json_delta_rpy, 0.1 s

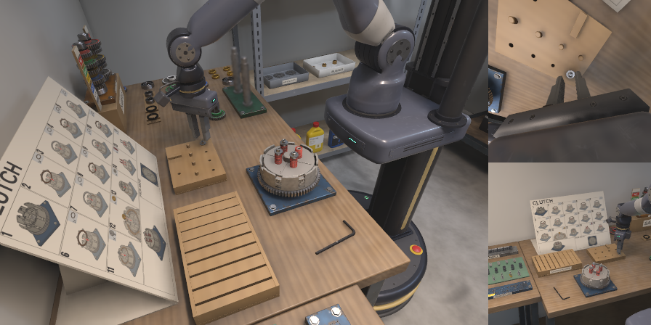R 573 -23 936, 1 0 -100, 71 -71 0, 23. Base. Camera 635 631 1344, -20 -75 -63, -95 31 -8

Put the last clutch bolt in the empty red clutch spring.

{"arm": {"position": {"x": -0.4, "y": -0.4, "z": -3.3}, "grip": 0.12}}
